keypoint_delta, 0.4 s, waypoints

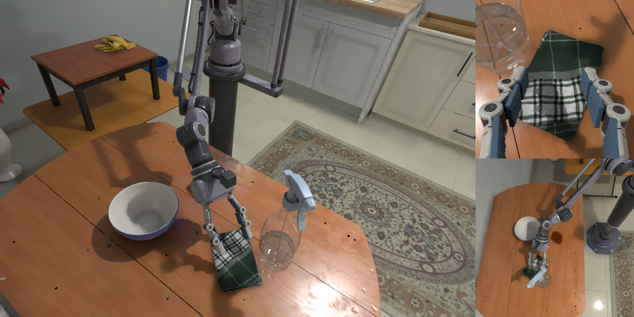R 32 535 340, 43 68 -60, -82 0 -58, 56. Camera 1377, 5 67 74, 100 -8 0

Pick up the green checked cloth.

R500528499
